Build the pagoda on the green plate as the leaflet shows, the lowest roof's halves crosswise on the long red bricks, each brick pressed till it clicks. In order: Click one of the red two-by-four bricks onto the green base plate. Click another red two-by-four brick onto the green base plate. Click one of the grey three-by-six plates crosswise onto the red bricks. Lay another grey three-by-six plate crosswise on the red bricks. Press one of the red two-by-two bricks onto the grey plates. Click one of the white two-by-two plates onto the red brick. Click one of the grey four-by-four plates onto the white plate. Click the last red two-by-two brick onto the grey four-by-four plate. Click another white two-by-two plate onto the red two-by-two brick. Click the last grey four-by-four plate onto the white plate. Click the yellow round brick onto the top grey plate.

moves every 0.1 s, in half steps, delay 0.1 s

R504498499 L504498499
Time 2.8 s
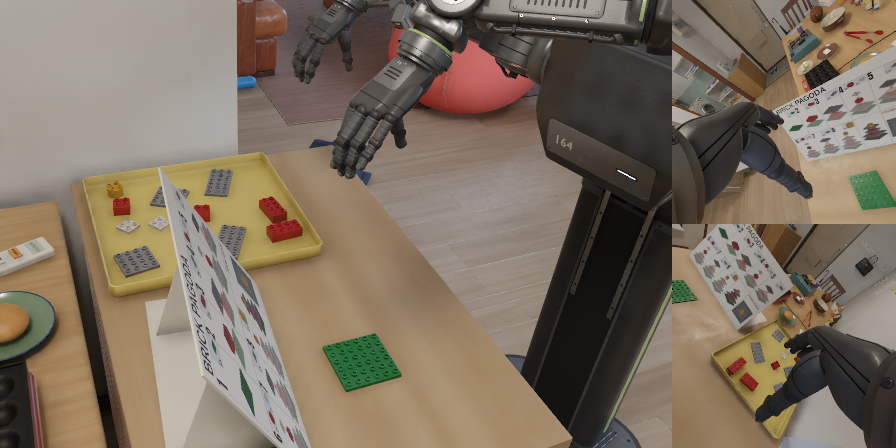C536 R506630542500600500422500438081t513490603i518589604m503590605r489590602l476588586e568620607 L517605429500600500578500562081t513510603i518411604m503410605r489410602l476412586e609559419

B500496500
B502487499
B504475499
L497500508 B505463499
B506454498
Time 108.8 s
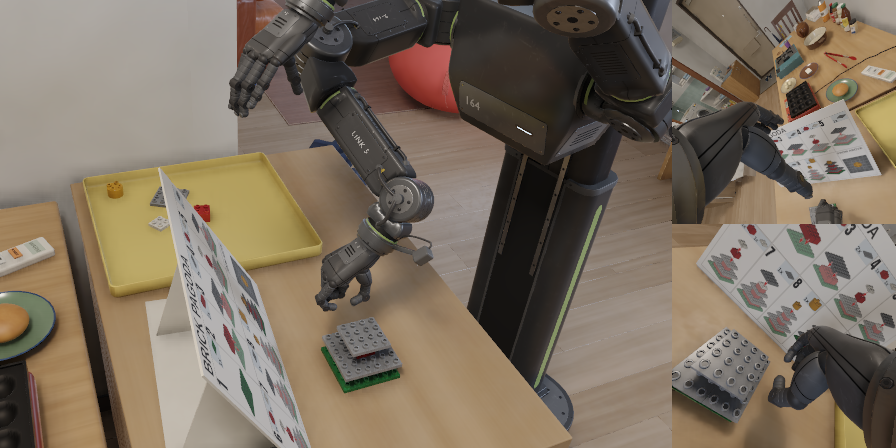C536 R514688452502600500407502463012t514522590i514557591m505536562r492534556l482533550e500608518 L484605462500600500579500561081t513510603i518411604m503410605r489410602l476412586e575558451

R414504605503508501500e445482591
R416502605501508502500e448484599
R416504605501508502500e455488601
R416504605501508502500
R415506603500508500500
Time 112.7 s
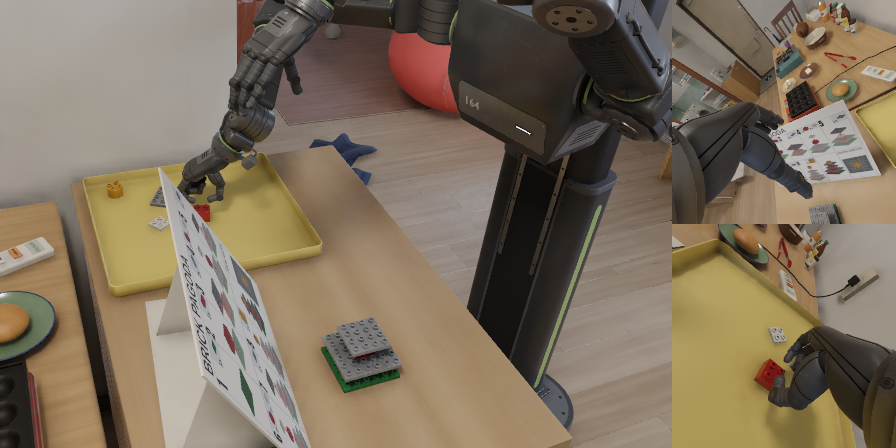C536 R448700532500600500401500484012t514522590i514557592m505536562r492534556l482533550e489615598 L484605462500600500579500561081t513510603i518411604m503410605r489410602l476412586e575558451

R503516501
R502508499
hold
hold
Rt500502500i500498500
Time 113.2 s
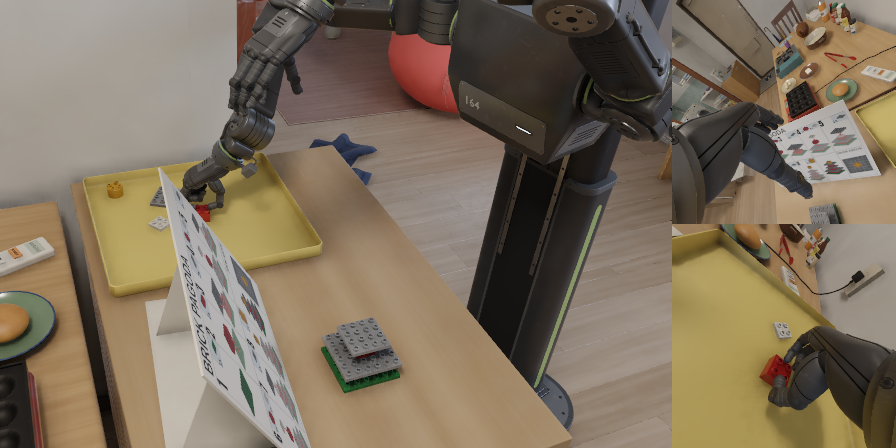C536 R448703532500600499401500485012t514522590i514556591m505536562r492534556l482533550e489616597 L484605462500600500579500561081t513510603i518411604m503410605r489410602l476412586e575558451

Rt500504500i500495500
hold
Rt500504500
Rt501498500i500500501
Rt501501499i500498499m500500499r500500499
Rm501500498r500500498l501500498
Rm501500497
Ri500498500r500500498
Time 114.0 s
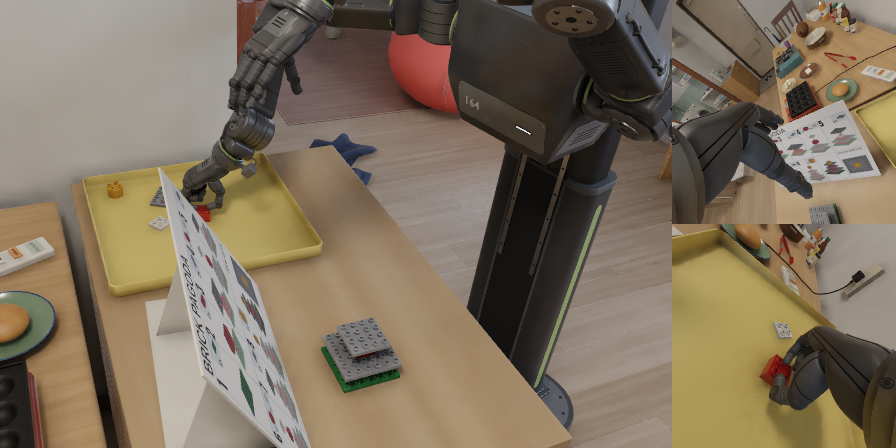C536 R448704532500600500401500485007t514524590i515553591m505536561r492534554l482533549e489616596 L484605462500600500579500561081t513510603i518411604m503410605r489410602l476412586e575558451

Rm500500498r500500498l500500498
Rm500500498r500500498
Rt500502500i500498500
hold
R503496501
R504486500
R504468499500498500500
R505446496
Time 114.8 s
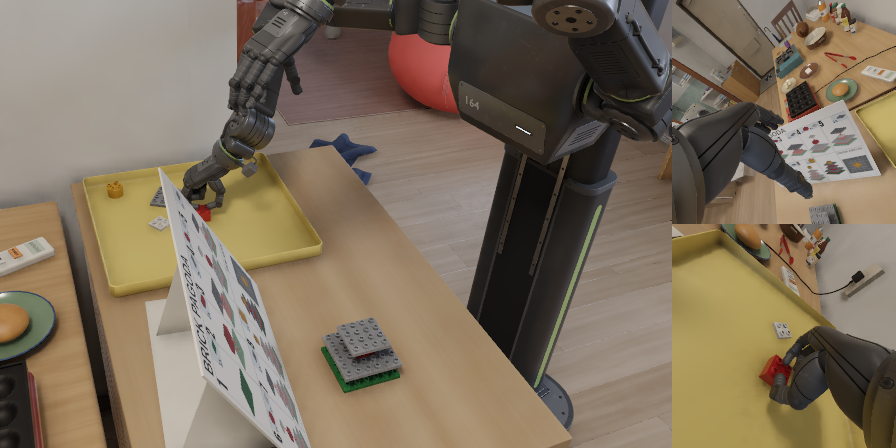C536 R449703532500600500401500485007t514525591i515552591m506536558r492534552l482533546e489616597 L484606462500600500579500561081t513510603i518411604m503410605r489410602l476412586e575558451

R519438478500496500500e500474504
R544448451500494500500
R567462423500492500500
R582474405500492500500
R589478396500492500500e473498418
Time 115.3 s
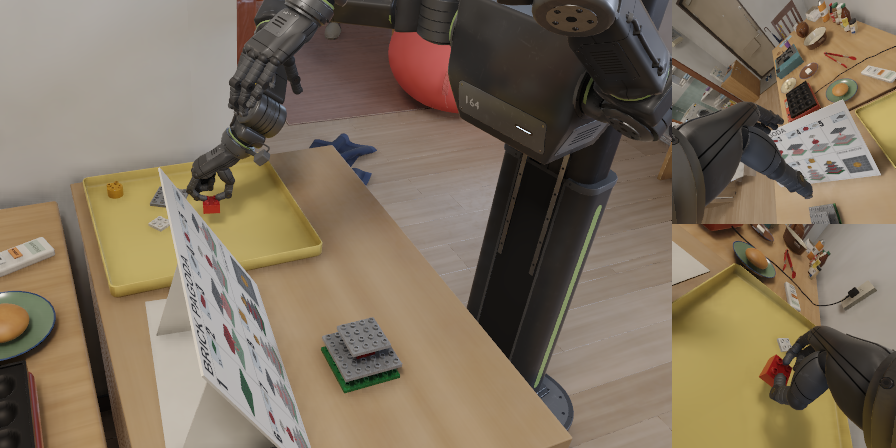C536 R456692524500600499402500481007t514525591i515552591m506536558r492534552l482533546e488613596 L484605463500600500579500561081t513510603i518411604m503410605r489410602l476412586e575558451

R592480392
R594478392500494500500
R594480392500492500500e483500389
R594480392500492500500e490482371
R594480392500492500500e497460358
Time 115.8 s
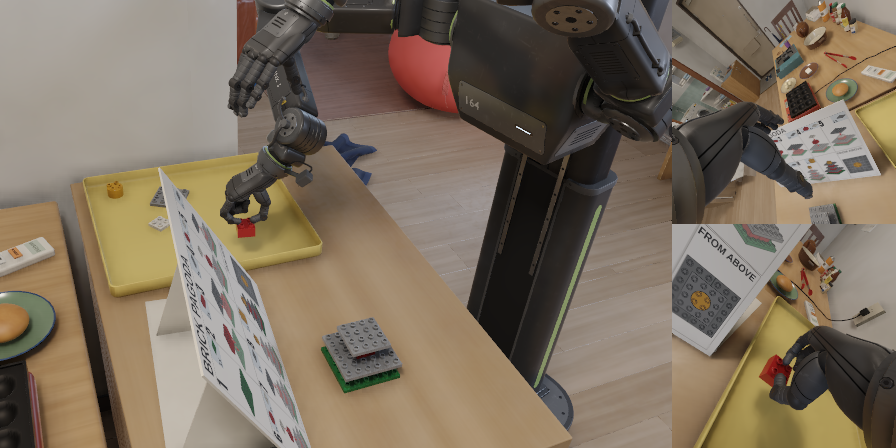C536 R475688501500600500403500476007t514525591i515552591m506536558r492534552l482533546e483613577 L484605462500600500579500561081t513510603i518411604m503410605r489410602l476412586e575558451

R594480392500492500500e512442346
R592478392500492500500e527432344
R592478392500492500500e543436347
R590478393500492500500e556442355
R593480394500492500500e565458366
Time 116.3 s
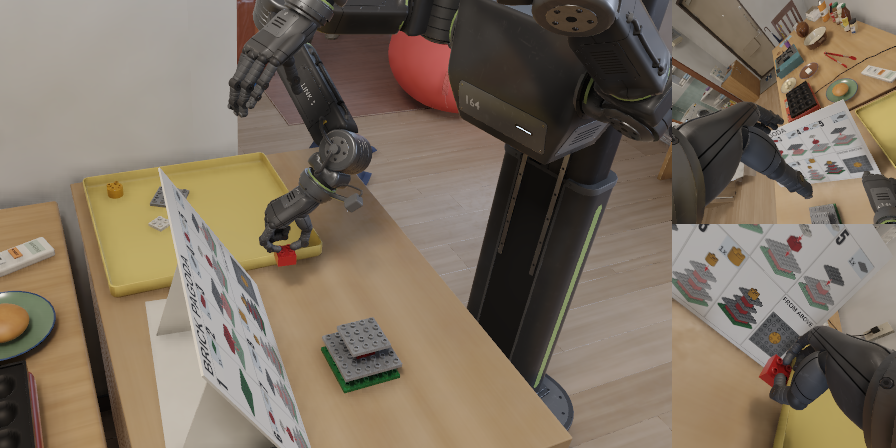C536 R494684477500600500404500470007t514525591i515552591m506536558r492534552l482533546e486602545 L484605462500600500579500561081t513510603i518411604m503410605r489410602l476412586e575558451

R593478394500492500500e567478383
R593480394500492500500e564502399
R592482392499492498500e565520407
R590488398499492498500e556542423
R582494407e551562436
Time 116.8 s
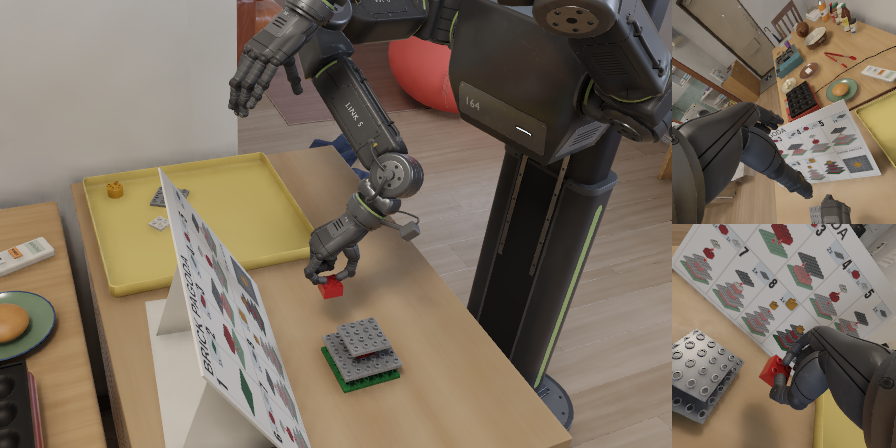C536 R512681454500600500406500465007t514525591i515552591m506536558r492534552l482533546e499598520 L484605462500600500579500561081t513510603i518411604m503410605r489410602l476412586e575558451

R568502425498494501500e540568453
R548514446498494501500e531560469
R528522468e521546481
R513524484e512532491
R507518495e504522499
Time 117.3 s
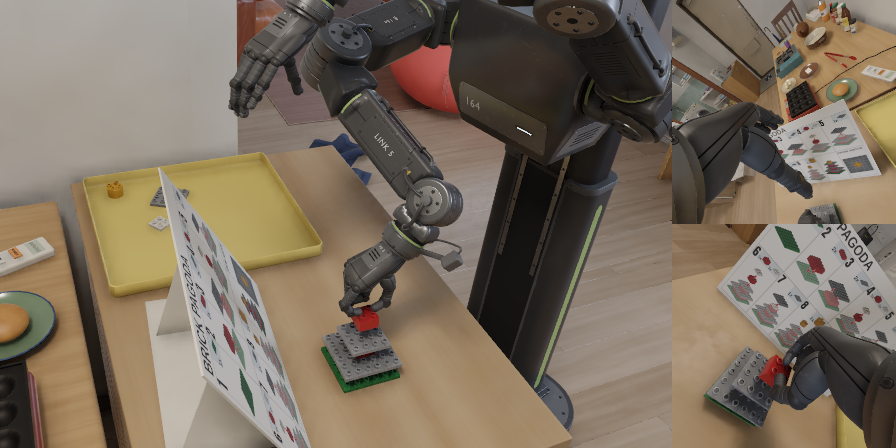C536 R524683441500600500408500462007t514525591i515552591m506536558r492534552l482533546e508609510 L484606462500600500579500561081t513510603i518411604m503410605r489410602l476412586e575558451

hold
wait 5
R499500503
hold
hold
hold
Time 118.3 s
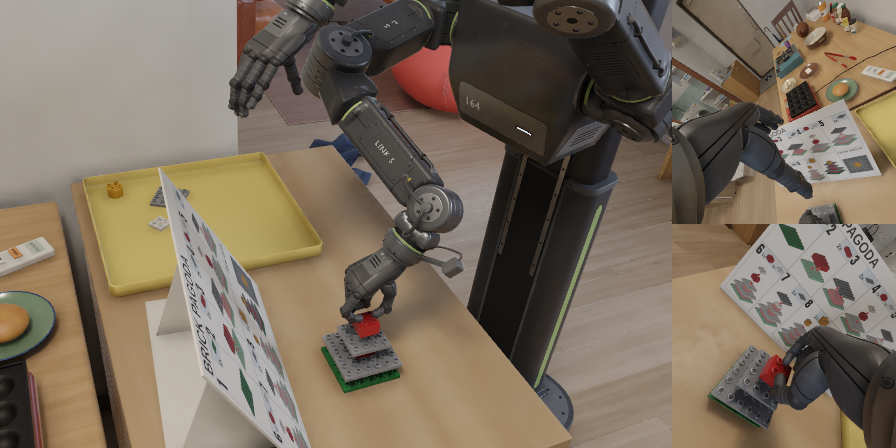C536 R524685440500600500408500461007t514525591i515552591m506536558r492534552l482533546e509612509 L484605462500600500579500561081t513510603i518411604m503410605r489410602l476412586e575558451

R501498502
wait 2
R503504501500498500500
R503508503
R503512503
R501510502
R497510503e496516506
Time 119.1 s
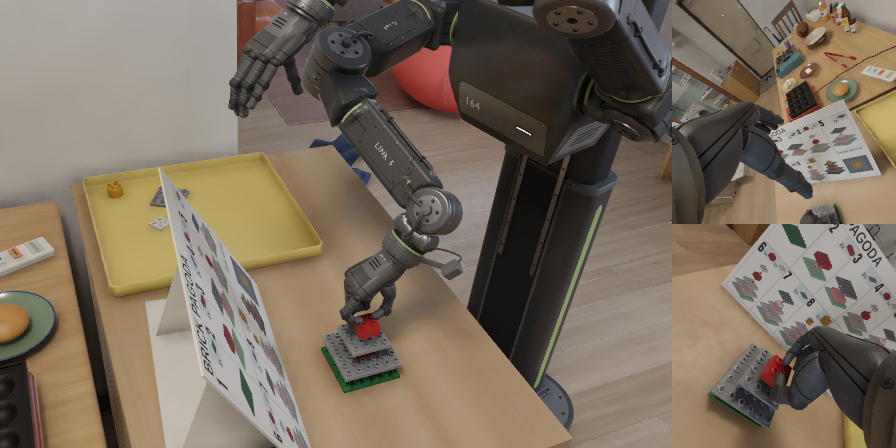C536 R524686440500600500408500461007t514525591i515552591m506536558r492534552l482533546e509613509 L484605462500600500579500561081t513510603i518411604m503410605r489410602l476412586e575558451

R495510504e496518506
R497512503e499520503
R503512501e501518502
R503518501
R503522501
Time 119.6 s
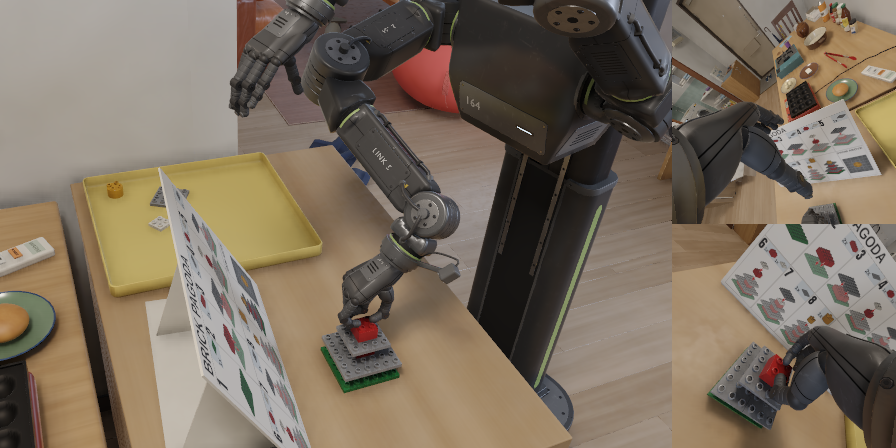C536 R524688441500600500408499461007t514525590i515552591m506536558r492534552l482533546e508615510 L484605462500600500579500561081t513510603i518411604m503410605r489410602l476412586e575558451

R503520501
hold
hold
R501506502
R501498502t500502500i500497500r499501499
R503496501t500501501i500499501m500500501r499500500l500500501
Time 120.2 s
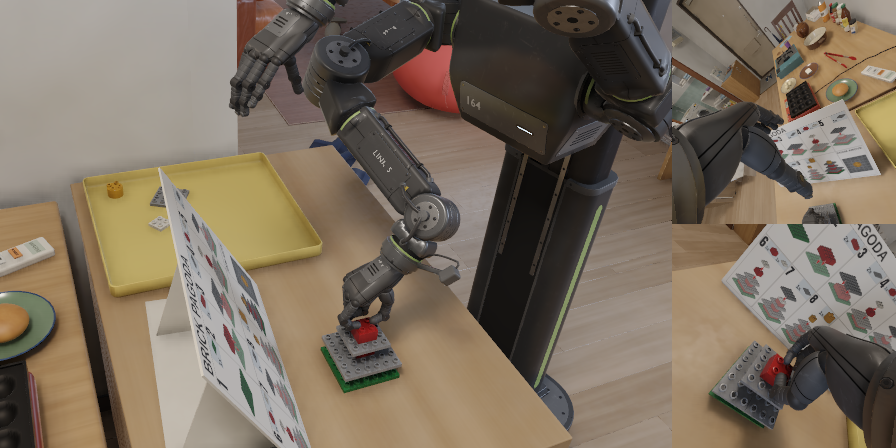C536 R524689441500600499408499461007t514525589i515553590m506536558r492534552l482533546e509617510 L484605462500600500579500561081t513510603i518411604m503410605r489410602l476412586e575559451

Rt500499501i500502501m500500503r500500502
Rt500498501i499504501m500500504r500500502l500499502
Ri499504501r500500502l500499502
Rt500498500i499504501r500500502l500500501
R501498502t500498500l500500501e500492500
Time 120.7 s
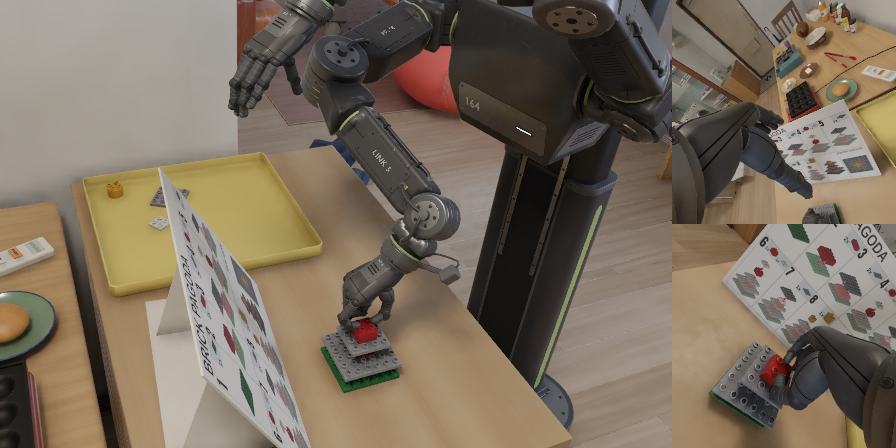C536 R524688441500600500408500461009t514524591i515555591m506536561r492534553l482532548e508617510 L484605462500600500579500561081t513510603i518411604m503410605r489410602l476412586e575559451

R501490502l501500501e501486497
R500482504i500502500r500500501e496480501
R494474519500496500500t500501500i500500499e483470513
R488470541500492500500t500501500i500499500e468464527
R476476571500488500500i500499500e454440543 Le498502501
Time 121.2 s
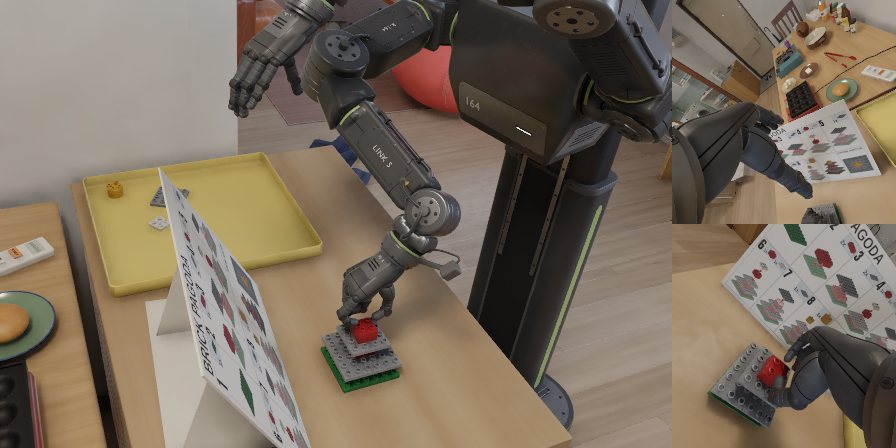C536 R524686441500600500408500460012t514522591i514558592m506536562r492534555l482532550e508613510 L484606462500600500579500561081t513510603i518411604m503410605r489410602l476412586e575559451

R466488596500486500500e450424555
R453498614500484500500e445428570
R447504625502484499500e439448587
R439508626502484499500e435468604
R432512624502484499500e433488622
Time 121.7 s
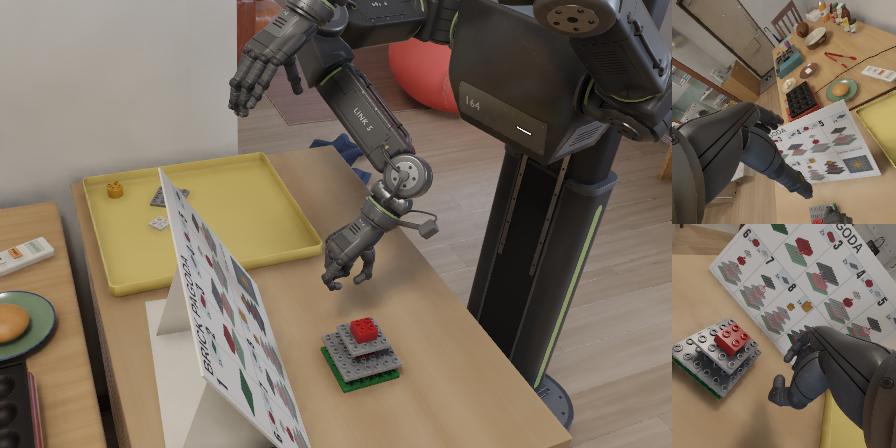C536 R516684460499600499413499451011t514523591i514557592m506536562r492534555l483532550e497600523 L484605462500600500579500561081t513510603i518411604m503410605r489410602l476412586e575558451

R426514622502484499500
R422514617502484499500e446512646
R418514610502482499500e454530667
R411514604502482499500e468548681
R405514598500484500500e486552683
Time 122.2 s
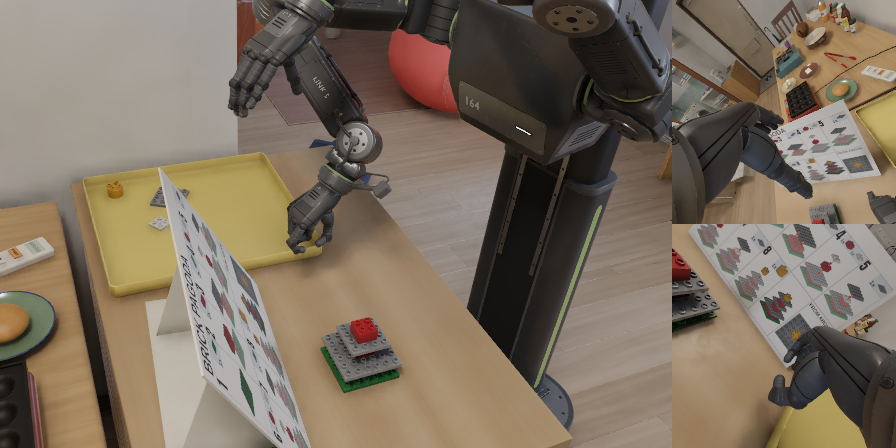C536 R501686486500600499420500440011t514523591i514557592m506536562r492534555l483532550e484600552 L484606462500600500579500561081t513510603i518411604m503410605r489410602l476412586e575558451

R399514594500484500500e504550674
R392514588501484502500e521544657
R387514581501484502500e527530627
R383514574501484502500e528520596
R380514567501484502500
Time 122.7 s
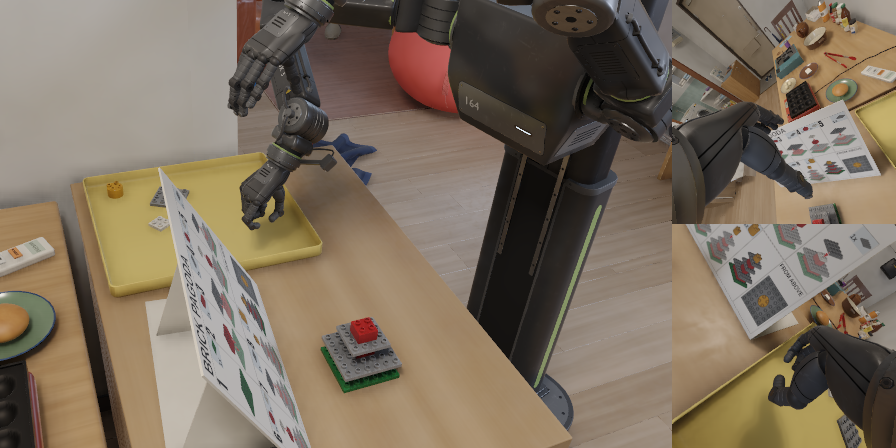C536 R479690505501600500428500431011t514523591i514557592m506536562r492534555l483532550e485610588 L484605463500600500579500561081t513510603i518411604m503410605r489410602l476412586e575558451

R375512560500482500500
R373512555500482500500e507498519
R370510547499482503500e501506502
R372510540499484503500e494518485
R379508531499484503500e488520468
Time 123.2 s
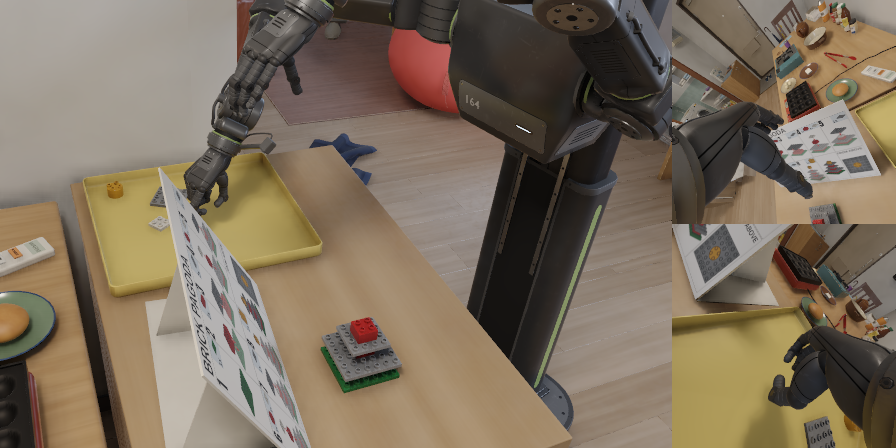C536 R452693518502600500437501422011t514523591i514557592m506536562r492534555l483532550e488610597 L484606462500600500579500561081t513510603i518411604m503410605r489410602l476412586e575558451

R391508524499484503500
R416514517499484503500
R446522510499488503500
R474524504501492502500
R490520502
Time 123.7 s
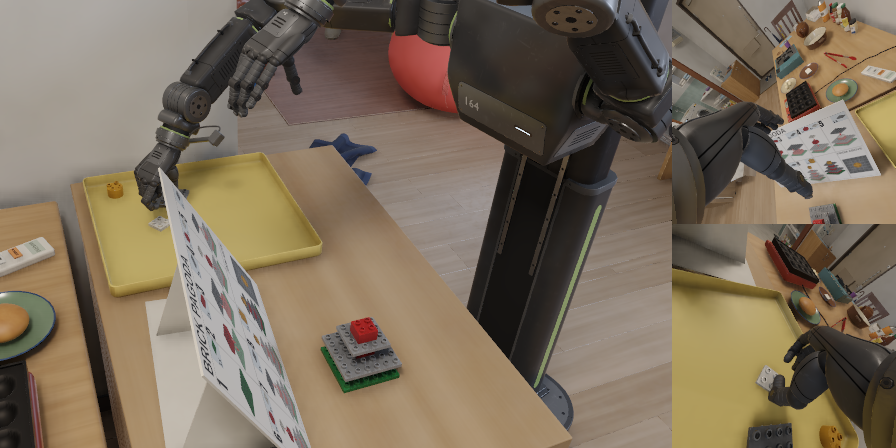C536 R430696524501600500446500416011t514523591i514557592m506536562r492534555l483532550e487616591 L484605462500600500579500561081t513510603i518411604m503410605r489410602l476412586e575558451

R500512500
hold
hold
hold
hold
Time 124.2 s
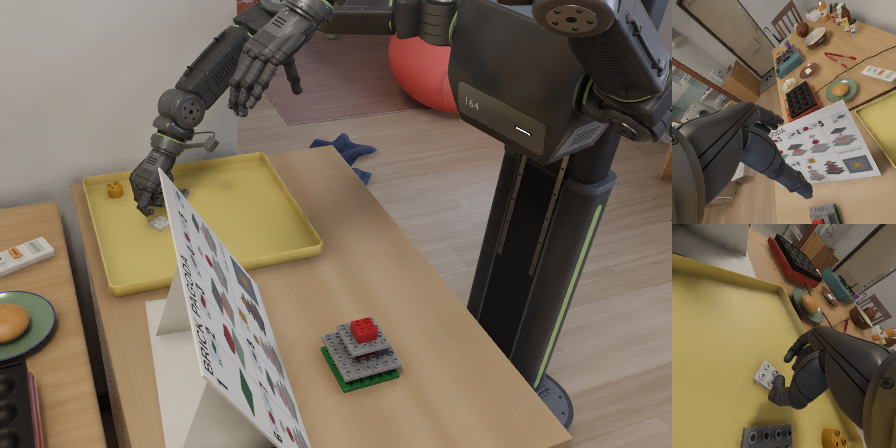C536 R429699524500600500448500415011t514523591i514557592m506536562r492534555l483532550e486619589 L484605462500600500579500561081t513510603i518411604m503410605r489410602l476412586e575558451

hold
R506496498
hold
R506496498
hold
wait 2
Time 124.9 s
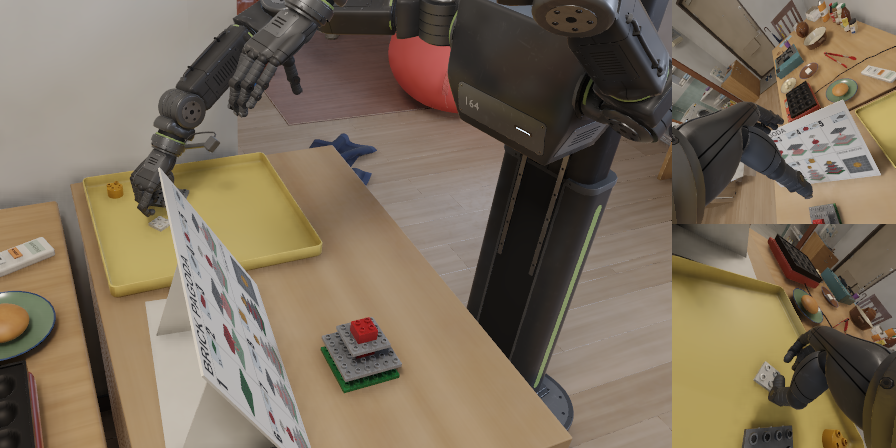C536 R429699524500600500448500415011t514523591i514557592m506536562r492534555l483532550e486618589 L484605462500600500579500561081t513510603i518411604m503410605r489410602l476412586e575558451

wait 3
R503512501
R503528503
R505534502
R505532502
R504524499
R504518499
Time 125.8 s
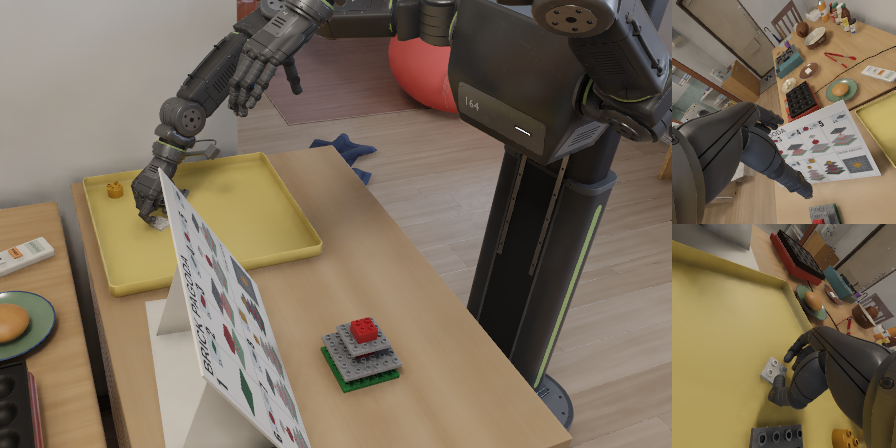C536 R429704524500600500448500415011t514523591i514557592m506536562r492534555l483532550e486622588 L484605462500600500579500561081t513510603i518411604m503410605r489410602l476412586e575558451

hold
hold
hold
Rt500502500i500498501
Rt500504500i500496501
hold
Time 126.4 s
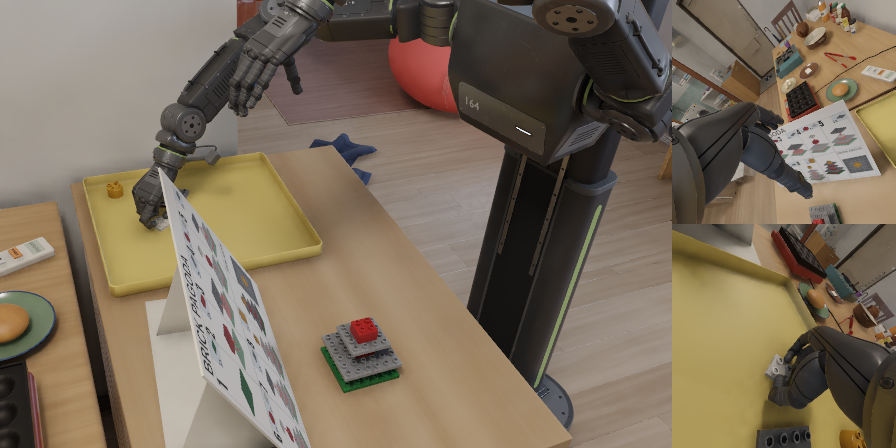C536 R429707524500600500447500415010t514524591i514556591m506536562r492534555l483532550e487623587 L484605462500600500579500561081t513510603i518411604m503410605r489410602l476412586e575558451

Rt500503500i500495501
Rt500498499i500495500
Rt500500499i500498499
Rm500500498r500500498l500501499
Rt500504499i500498499l500500498
Rm500500497r500500497
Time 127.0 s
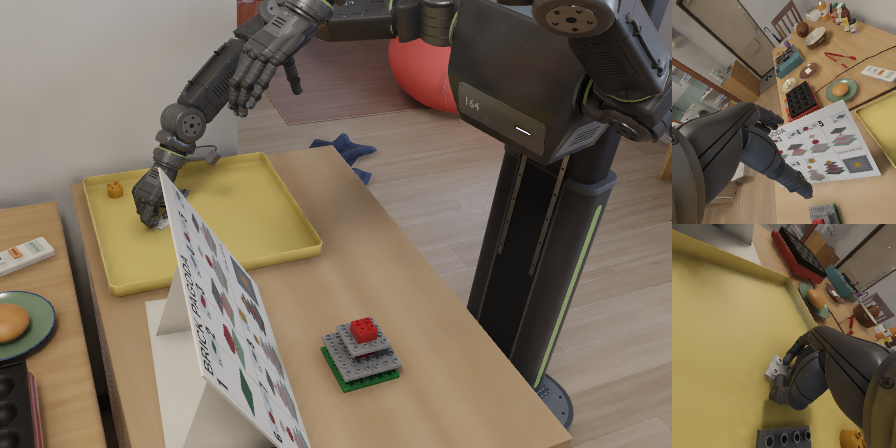C536 R429707524500600500447500415007t514524590i515552591m506536561r492534554l482533549e487623587 L484605462500600500579500561081t513510603i518411604m503410605r489410602l476412586e575559451

Rl500500498
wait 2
R502490499t501503499m500501499r500501499l500501499
R504478499
R506456498500504500500
R515440494500508500500e497450514
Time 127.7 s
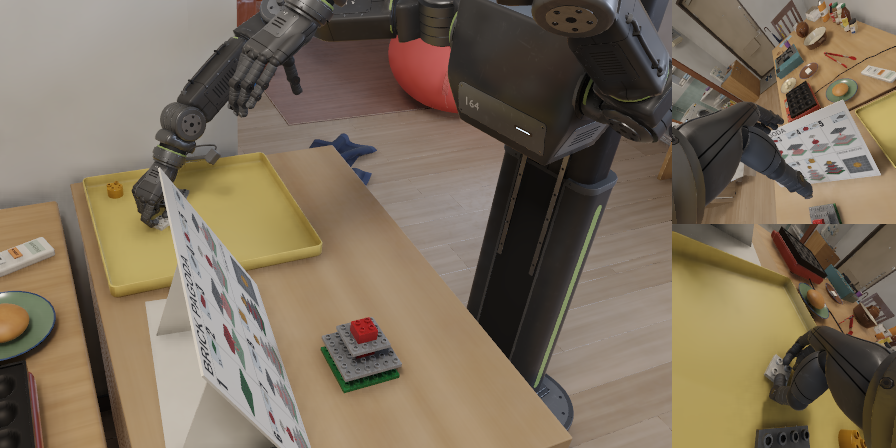C536 R429706524500600500448500415007t514524591i515552591m506537558r492535552l482534546e487623587 L484606462500600500579500561081t513510603i518411604m503410605r489410602l476412586e575559451

R544440481500512500500e498440518
R577452466500514500500e501444519
R608466451500516500500e503470518
R619472442500518500500e503488514
R623474434500518500500e502506506 Le496504500
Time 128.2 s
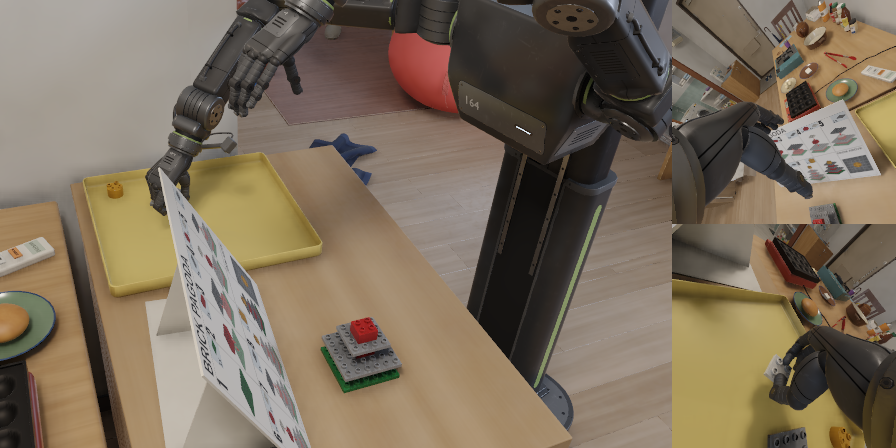C536 R439696519500600500441501419007t514525591i515552591m506537558r492535551l482534546e487612592 L484605462500600500579500561081t513510603i518411604m503410605r489410602l476412586e575558451

R619474431498518501500e498514488
R618474428498518501500e493512475
R617474426498518501500
R616474422500518500500
R613474419500516500500
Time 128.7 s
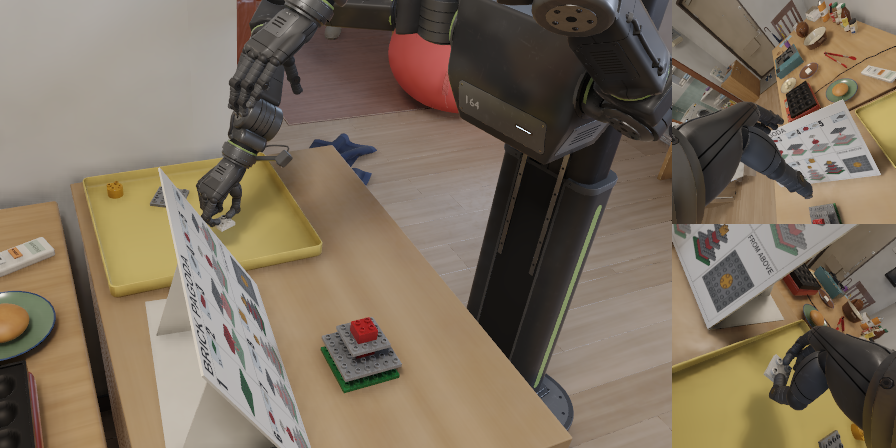C536 R464691505500600500431500428007t514525591i515552591m506537558r492535551l482534546e486614590 L484606462500600500579500561081t513510603i518411604m503410605r489410602l476412586e575558451

R609476416500516500500e485514403
R608476412499516498500e487504387
R606476408499518498500e493502374
R603476405500516500500e501492363
R602476403500516500500e513470348
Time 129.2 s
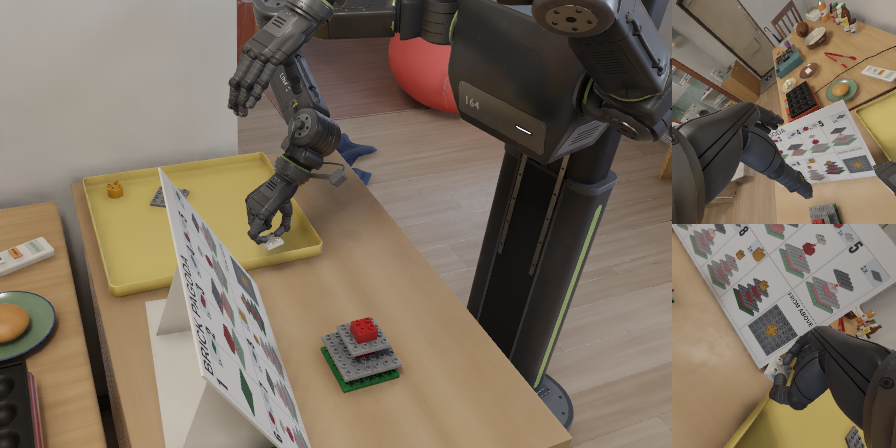C536 R487686486500600500422500437007t514525591i515552591m506537558r492535551l482534546e483616570 L484605462500600500579500561081t513510603i518411604m503410605r489410602l476412586e575558451

R600476402500516500500e526446338
R595476400500518500500e545432336
R591476397500518500500e563430339
R588478394500518500500e582430345
R586482393500516500500e591452361
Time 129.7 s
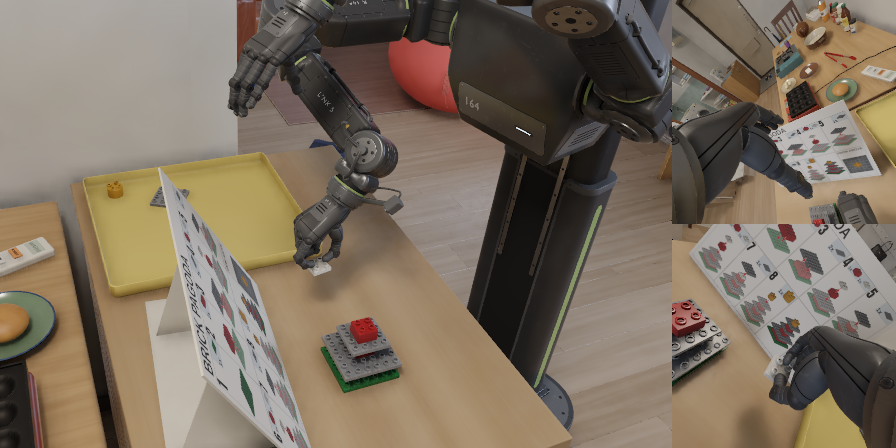C536 R507681465500600500415500447007t514525591i515552591m506537558r492535551l482534546e489606536 L484605462500600500579500561081t513510603i518411604m503410605r489410602l476412586e575558451

R577488398498516501500e585488386
R568494408498516501500e572530413
R550508430498514501500e554552439
R535520452500512500500
R518524474
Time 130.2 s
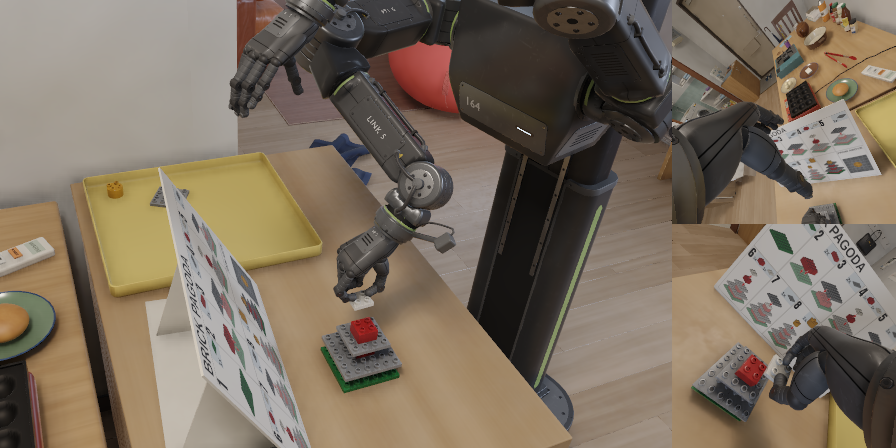C536 R522679444500600500409500458007t514525591i515552591m506537558r492535551l482534546e506604512 L484605462500600500579500561081t513510603i518411604m503410605r489410602l476412586e575559451

R509520490
hold
hold
hold
R501500502
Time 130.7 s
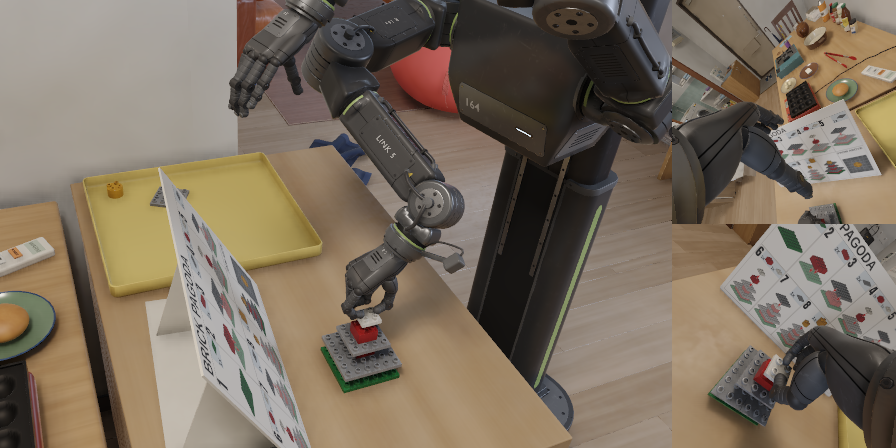C536 R525683441500600500408500461007t514525591i515552591m506537558r492535551l482534546e509609509 L484605462500600500579500561081t513510603i518411604m503410605r489410602l476412586e575559451

hold
hold
hold
hold
R500500504
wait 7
R502504499
R501508497e502516499
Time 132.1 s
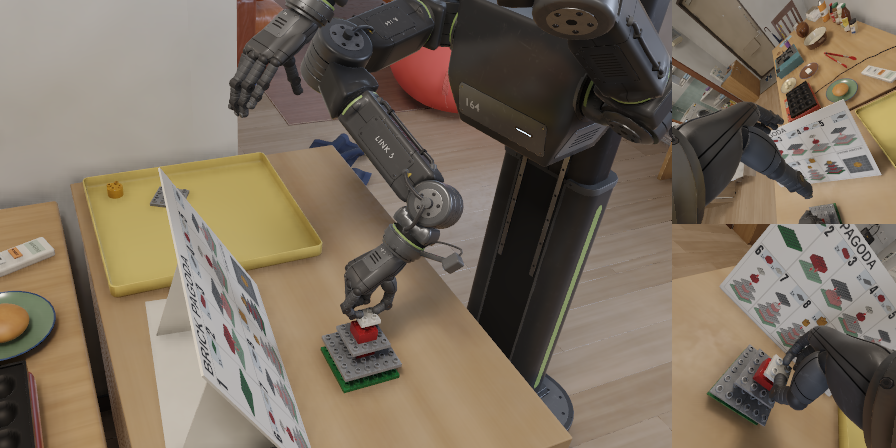C536 R524683441500600500408500461007t514525591i515552591m506537558r492535551l482534546e509609509 L484605462500600500579500561081t513510603i518411604m503410605r489410602l476412586e575559451

R501510497e502518499
R498508501e500518500
R497510503e497518503
R495510504
R499512503
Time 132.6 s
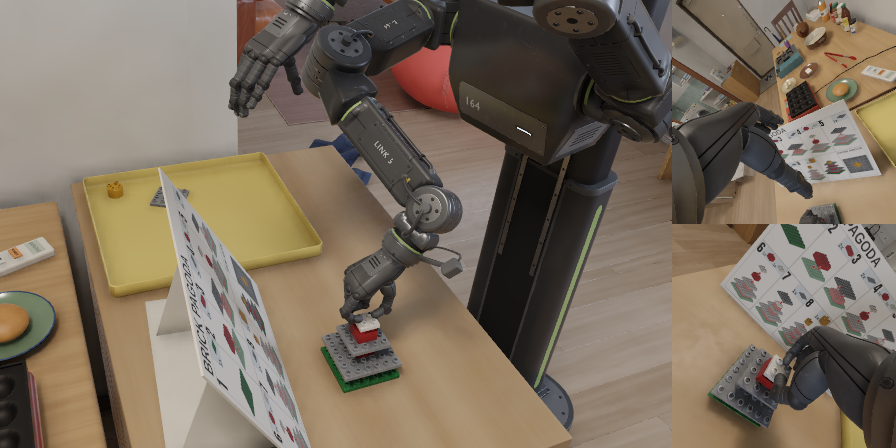C536 R524685440500600500408500461007t514525591i515552591m506537558r492535551l482534546e509612509 L484606462500600500579500561081t513510603i518411604m503410605r489410602l476412586e575558451

R501514502
R503518501
R503522501e503524501
R503520501
hold
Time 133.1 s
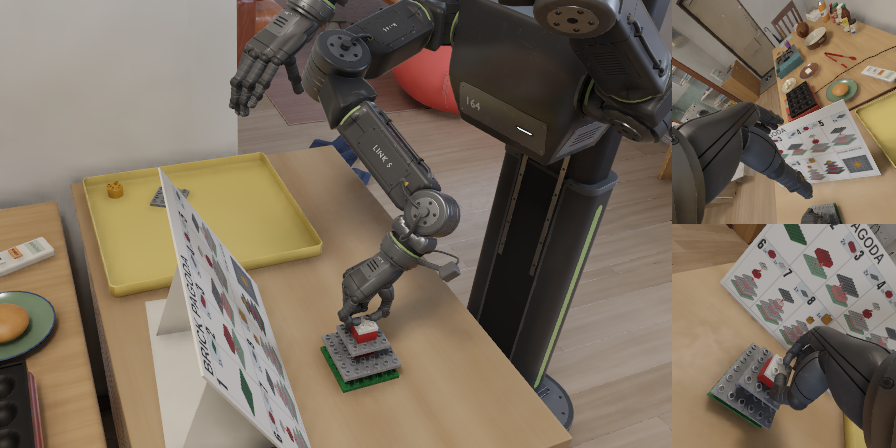C536 R524687441500600500408500461007t514525590i515552590m506537558r492535551l482534546e508614510 L484605462500600500579500561081t513510603i518411604m503410605r489410602l476412586e575559451

hold
hold
R502506499
R503498501e501492497
Rt500501500i500499501m500499501r500499501l500500501e500490500
R503498501t500499500i500502501m500499503r500499502l501499502
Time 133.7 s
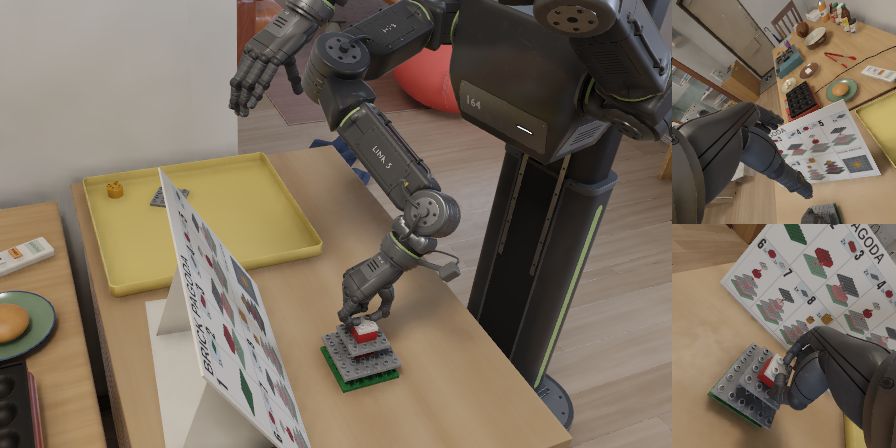C536 R524687441500600500408500461007t514525590i515552591m506537558r492535551l482534546e508615510 L484606462500600500579500561081t513510603i518411604m503410605r489410602l476412586e575559451

Rt500498500i499504501m499500504r500498503l501499503
Ri499505501m499500504
Rr500500502
R501498502i500504501m500500501l500500501
R500490500
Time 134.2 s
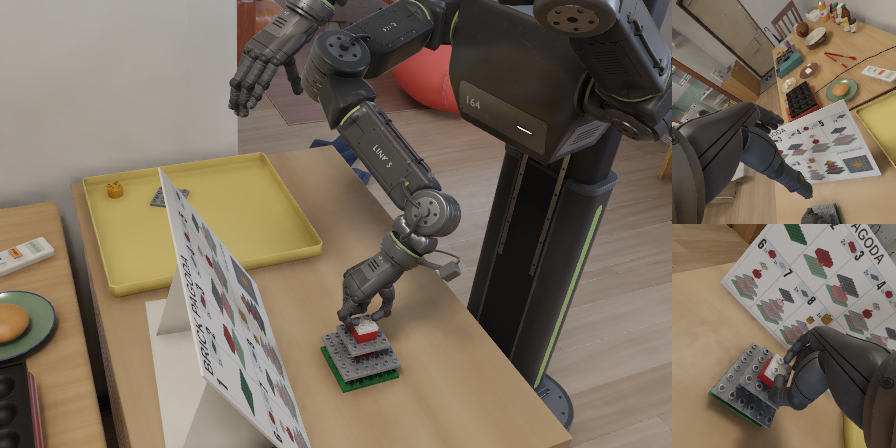C536 R524687441500600500408500461010t514523590i515555591m505536562r492533554l483533549e508614510 L484605462500600500579500561081t513510603i518411604m503410605r489410602l476412586e575558451

R500482504i500503501e499482498
R492474518i500501500e486470509
R483470539500502500500i500499500e474456521
R468478568500504500500e464440535
R453488591500506500500i500498500e461422545
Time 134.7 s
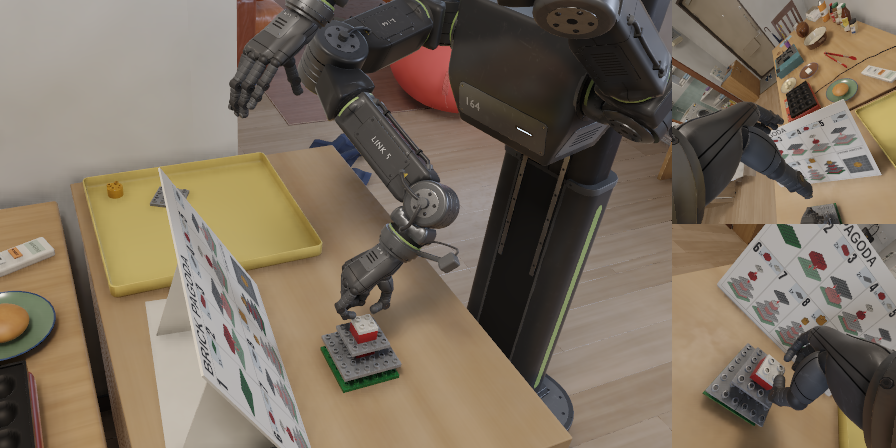C536 R523683443500600500408500461012t514523590i515558592m505536562r492534555l482533550e507610511 L484606462500600500579500561081t513510603i518411604m503410605r489410602l476412586e575559451

R440500608500508500500e455430558
R433506617502508499500
R429508619502508499500
R429512619502508499500e447478586
R426514616503510501500e452480589
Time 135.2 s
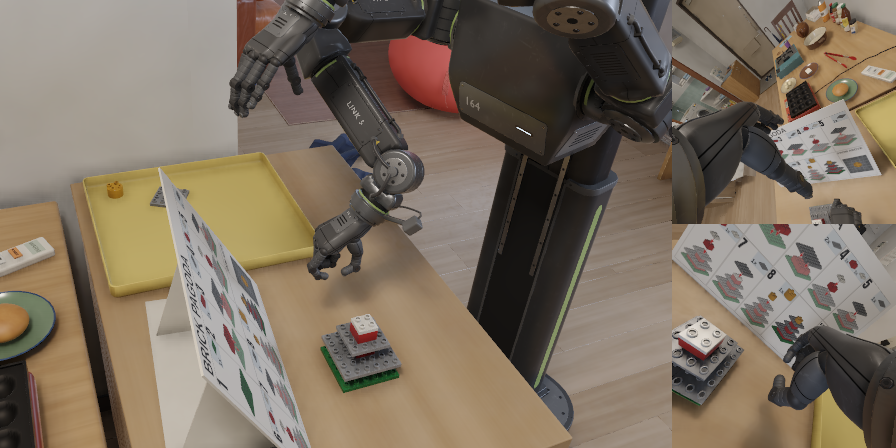C536 R511683464500600499406500465011t514523590i515556592m505536562r492534555l482533550e496597525 L484605462500600500579500561081t513510603i518411604m503410605r489410602l476412586e575558451

R424514614503510501500e459480590
R420514611503512501500e460488598
R418512610500512500500e465492605
R416512607500512500500e469498610
R416512605500512500500e472522628
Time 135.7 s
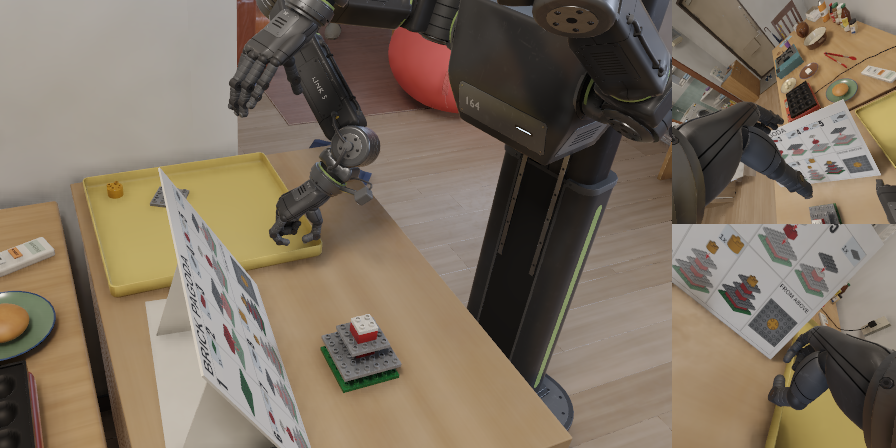C536 R494686488500600500404500473011t514523590i515556592m505536562r492534555l482533550e487594545 L484605462500600500579500561081t513510603i518411604m503410605r489410602l476412586e575558451

R415514603501514502500e477546641
R412514600501514502500e486560651
R407514599501514502500e501566649
R405514598501514502500e513562643
R402514597501516502500e521552623
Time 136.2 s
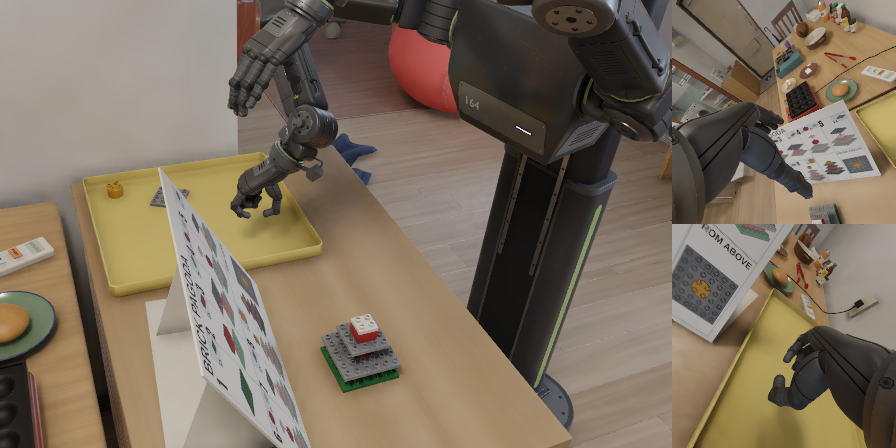C536 R475689510500600499402500482011t514523590i515556592m505536562r492534555l482533550e483602575 L484605463500600500579500561081t513510603i518411604m503410605r489410602l476412586e575558451

R401512593501516502500e527544601 Le498504501
R399512590500518500500
R398510586500518500500
R395510585501518502500
R396512580501518502500
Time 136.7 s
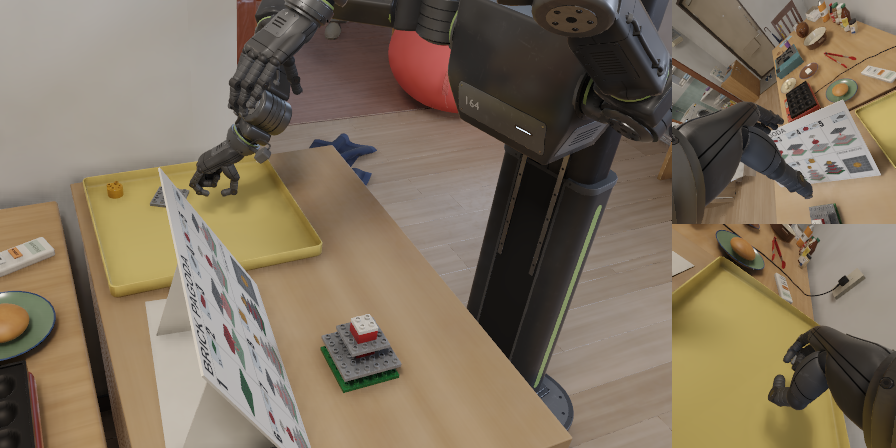C536 R454692530501600500400501494011t514523590i515556592m505536562r492534555l482533550e488610597 L484605462500600500579500561081t513510603i518411604m503410605r489410602l476412586e575558451

R400510574501520502500
R411510564501520502500
R432516547501518502500
R454522530501514502500
R476524516501510502500
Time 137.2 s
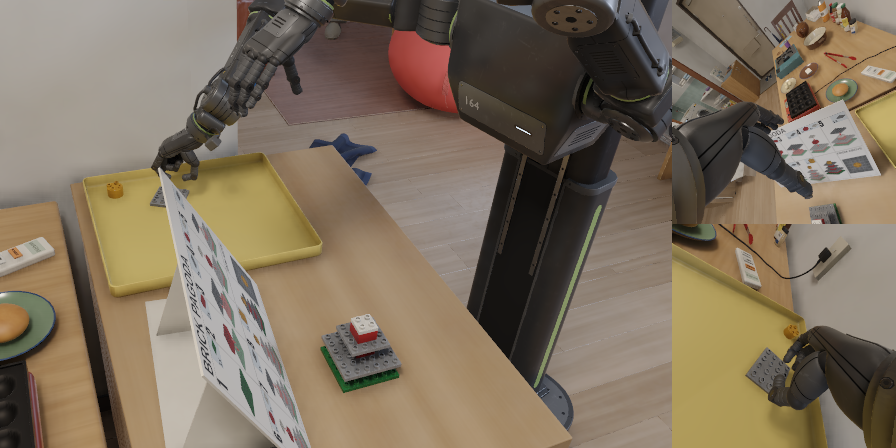C536 R433695545500600500400500507011t514523590i515556592m505536562r492534555l482533550e490612600 L484605463500600500579500561081t513510603i518411604m503410605r489410602l476412586e575558451

R489520506
R500512500
R502504499
hold
hold
